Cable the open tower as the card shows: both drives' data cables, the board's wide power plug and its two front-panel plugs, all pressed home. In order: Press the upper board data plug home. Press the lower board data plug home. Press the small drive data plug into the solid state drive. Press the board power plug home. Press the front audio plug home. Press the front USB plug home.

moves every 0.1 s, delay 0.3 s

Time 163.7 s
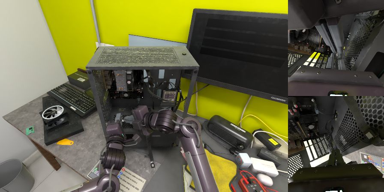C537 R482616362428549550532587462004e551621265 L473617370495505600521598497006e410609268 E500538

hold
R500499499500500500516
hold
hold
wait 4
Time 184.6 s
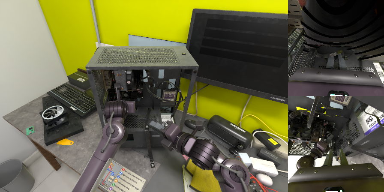C537 R513607345438527574543590503020e566627229 L479614388502552585600499499012e448621266 E500538

R503499497 L503497504
L503498502
L504499500
L503499499
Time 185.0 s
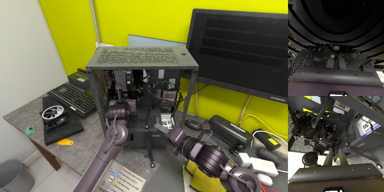C537 R516606343440526575546588507020e567627226 L479612392499545590600500501012e448620267 E500538

L502499499
R499499498501500499500
hold
R500499499500500500500
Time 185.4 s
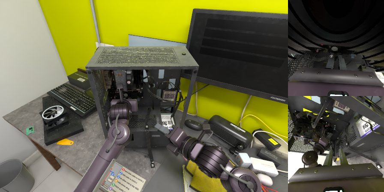C537 R516606343440526575546588507020e567627225 L480612392499545589600500501012e448620268 E500538

hold
hold
L500500502
L500501504
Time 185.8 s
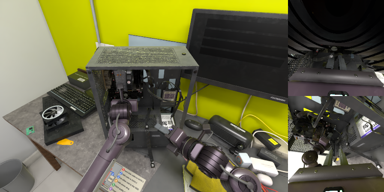C537 R516606343440526575547588507020e567627225 L481612392499545589600500501012e448620268 E500538

L500500505
L500500505
L500500504501501500500
hold
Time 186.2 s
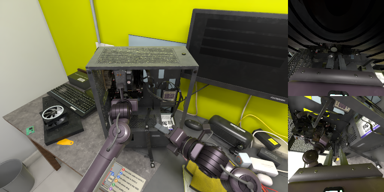C537 R516606343440526575547588507020e567627225 L481612394499545589600500502012e449620269 E500538

hold
L500500502
L500499501500500500514
L500499501500500500507
hold
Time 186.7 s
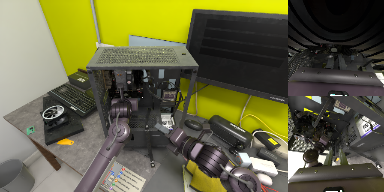C537 R516606343440526575547588507020e567627226 L481612394499544590600500501012e449620270 E500538

hold
hold
hold
L500499498
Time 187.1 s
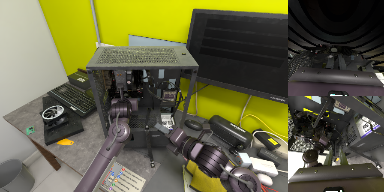C537 R516606343440526575547588507020e567627226 L481612394499545589600500501019e449620269 E500538

L500498494
L500496491
L500494489
L500493488
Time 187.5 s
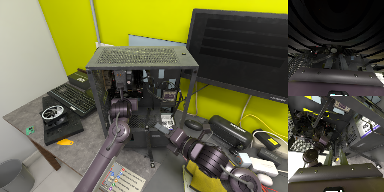C537 R516606343440526575547588507020e567627225 L481612393499545590600500501019e449620268 E500538

L500493485502500500500
L500494481504500500500
L500494476506501500500e493508480
L499493471508501499500
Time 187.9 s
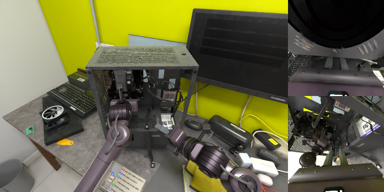C537 R516606343440526575547588507020e567627225 L481609388499544590600500501019e447621266 E500538

L498494465508502498500
L498493460508503497500
L496490457508504497500
L495486458508505496500
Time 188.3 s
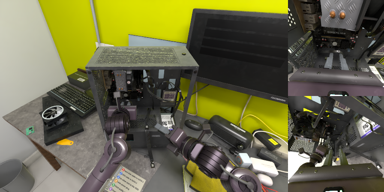C537 R516606343440526575547588507020e567627225 L480607376502534594600498499019e442625254 E500538

L494479460508505494500
L494472462509504493500
L494468469508503492500
L495469477507503492500
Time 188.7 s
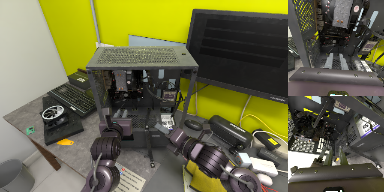C537 R516606343440526575547588507020e567627226 L479601358510522597599492491019e432627237 E500538

L497478486505502495500
L499489494502501498500
hold
hold
